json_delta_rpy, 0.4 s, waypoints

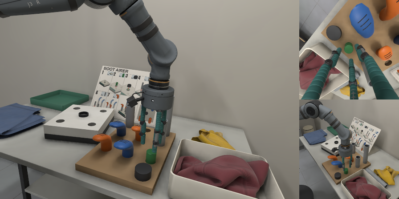R 477 -442 100, 0 1 -100, 0 100 1, 52. Base. Camera -56 -584 430, 91 28 -30, 32 -94 8

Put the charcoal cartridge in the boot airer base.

{"arm": {"position": {"x": -1.4, "y": -0.9, "z": -27.0}, "rotation": {"roll": -0.2, "pitch": -0.3, "yaw": -0.1}, "grip": 0.21}}
